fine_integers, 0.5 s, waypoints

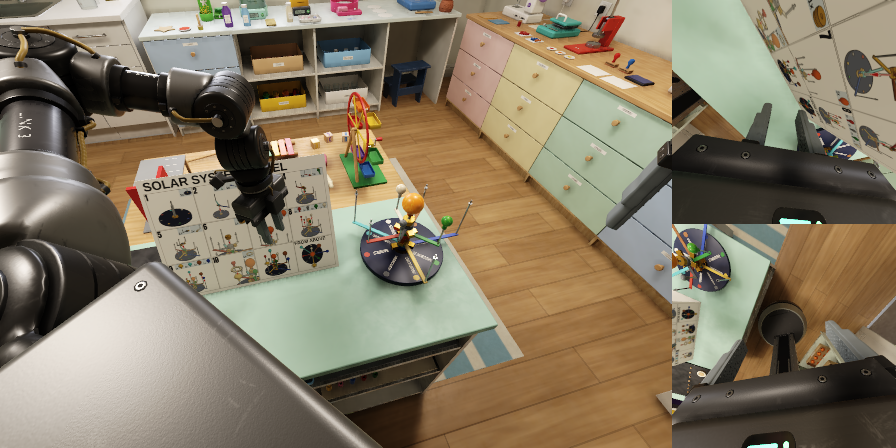R 441 -120 471, 0 0 -100, 0 -100 0, 110. L 379 411 179, 1 -12 -99, 99 14 -1, 34. Base. Head 36 48. Camera 114 47 683, 54 39 -74, 59 -81 0
44139,-11973,47120,-31414,0,5,11000,37908,41138,17946,19978,23064,-1334,3407,0,0,0,6289,8386

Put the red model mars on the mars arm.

44123,-12023,47119,-31416,2,-8,11000,23650,51666,14233,19878,22915,-1628,3406,13,22,-3,6284,8385
